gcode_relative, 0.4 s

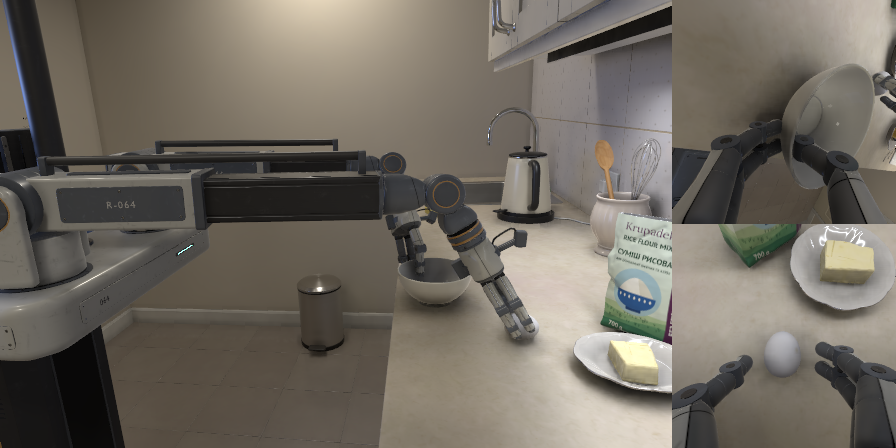R 839 -58 42, 49 -2 -87, 3 -100 4, 68, tips 0 -43 145, 12 42 147, -12 42 147. L 678 152 46, 24 -47 -85, 38 -76 53, 0, tips 0 7 145, 12 -8 146, -12 -7 146. Camera 680 -808 399, -18 95 -24, 98 17 -6

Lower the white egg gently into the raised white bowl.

T1 G91 G1 X3.7 Y-0.3 Z-13.5 A0.0 B0.1 C-2.1 S53.0
T1 M100 (thumb) 0.0 5.3 0.0
T1 M100 (index) 0.0 -5.1 0.0
T1 M100 (middle) 0.0 -5.1 0.0
